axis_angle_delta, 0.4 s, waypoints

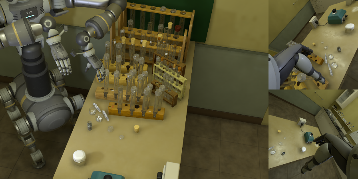R 572 -6 441, 0 0 -100, 100 0 0, 81, tips 13 -10 103, 18 89 104, 3 90 105, -11 90 102, -24 88 86. L 510 165 252, -7 -12 -99, -93 -36 11, 81, tips 13 10 103, 18 -89 104, 3 -89 105, -11 -90 102, -24 -88 86. Camera 1750 -446 1501, -58 41 -70, 55 83 3

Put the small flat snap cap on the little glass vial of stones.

right position: 0.0 0.0 0.0
left position: 0.6 4.8 -2.4; rotation: 0.72 -0.33 0.61 10.1
